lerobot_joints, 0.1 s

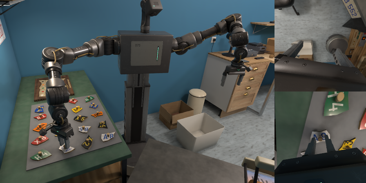R joints 91 53 -119 76 -63 7 -26, 530 -508 39, 0 0 -100, -64 -77 0, 30. L joints -12 118 6 120 -69 20 129, 360 522 257, 0 0 -100, 0 -100 0, 110. Torso joints 790. Base. Camera 1260 -301 718, -87 19 -46, 19 98 4
{"right_j1.pos": 91.2, "right_j2.pos": 52.9, "right_j3.pos": -118.8, "right_j4.pos": 76.1, "right_j5.pos": -63.0, "right_j6.pos": 7.1, "right_j7.pos": -25.5, "right_grip.pos": 28, "left_j1.pos": -12.2, "left_j2.pos": 117.9, "left_j3.pos": 6.1, "left_j4.pos": 120.4, "left_j5.pos": -69.3, "left_j6.pos": 19.6, "left_j7.pos": 128.6, "left_grip.pos": 100, "t1.pos": 790.1, "forward.pos": 0.0, "left.pos": 0.0, "turn_left.pos": 0.0}

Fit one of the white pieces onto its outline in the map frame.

{"right_j1.pos": 89.9, "right_j2.pos": 52.6, "right_j3.pos": -118.8, "right_j4.pos": 75.3, "right_j5.pos": -61.9, "right_j6.pos": 7.0, "right_j7.pos": -25.7, "right_grip.pos": 8, "left_j1.pos": -12.2, "left_j2.pos": 117.9, "left_j3.pos": 6.1, "left_j4.pos": 120.4, "left_j5.pos": -69.3, "left_j6.pos": 19.6, "left_j7.pos": 128.6, "left_grip.pos": 100, "t1.pos": 790.1, "forward.pos": 0.0, "left.pos": 0.0, "turn_left.pos": 0.0}
